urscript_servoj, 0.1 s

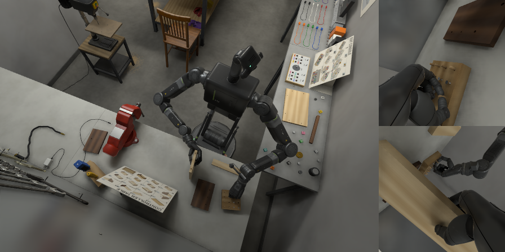R joints 40 38 -68 115 -11 -17 -35, 477 15 161, 96 28 2, -28 95 -14, 9, tips 14 39 124, 24 64 125, 3 62 124, -13 60 121, -27 60 109. L joints 24 55 -35 108 26 -61 26, 489 338 30, 14 24 -96, -97 21 -9, 0, tips 18 -36 105, 19 -53 107, 6 -44 71, -9 -40 63, -21 -40 57. Torso joints 375. Base. Camera 725 145 1380, -35 -21 -91, -51 86 -1
servoj([0.7031, 0.6716, -1.1948, 2.0075, -0.1888, -0.2886, -0.6183]) # right
rq_move(231) # right
set_thumb([0.014, 0.039, 0.124]) # right
set_index([0.024, 0.064, 0.125]) # right
set_middle([0.003, 0.062, 0.124]) # right
set_ring([-0.013, 0.060, 0.121]) # right
set_little([-0.027, 0.060, 0.109]) # right
servoj([0.4128, 0.9587, -0.6165, 1.8847, 0.4578, -1.0595, 0.4495]) # left
rq_move(255) # left
set_thumb([0.018, -0.036, 0.105]) # left
set_index([0.019, -0.053, 0.107]) # left
set_middle([0.006, -0.044, 0.071]) # left
set_ring([-0.009, -0.040, 0.063]) # left
set_little([-0.021, -0.040, 0.057]) # left
set_torso([0.375])
set_base([0.000, 0.000, 0.0000])

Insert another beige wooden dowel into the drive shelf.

servoj([0.7019, 0.6726, -1.1984, 2.0056, -0.1881, -0.2915, -0.6190]) # right
rq_move(255) # right
set_thumb([0.020, 0.077, 0.102]) # right
set_index([0.020, 0.040, 0.114]) # right
set_middle([0.004, 0.054, 0.121]) # right
set_ring([-0.012, 0.055, 0.120]) # right
set_little([-0.027, 0.061, 0.109]) # right
servoj([0.4393, 0.9722, -0.6074, 1.9091, 0.4959, -1.0911, 0.4332]) # left
set_thumb([0.018, -0.038, 0.104]) # left
set_index([0.019, -0.051, 0.106]) # left
set_middle([0.006, -0.044, 0.069]) # left
set_ring([-0.010, -0.040, 0.061]) # left
set_little([-0.020, -0.040, 0.056]) # left
set_base([0.000, 0.000, 0.0005])
